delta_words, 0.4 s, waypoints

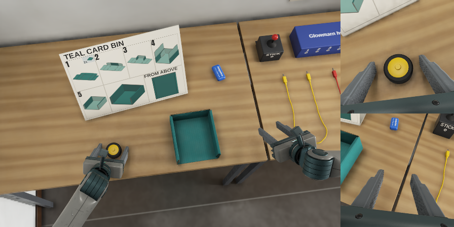R 344 1145 372, -24 73 64, 93 0 36, 56. L -214 1276 335, 8 76 65, 99 0 -12, 90. Base. Camera 2096, 0 94 35, 100 0 0

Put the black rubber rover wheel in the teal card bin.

R right 0 L down 1 tipaway 0 close 40 B500500500
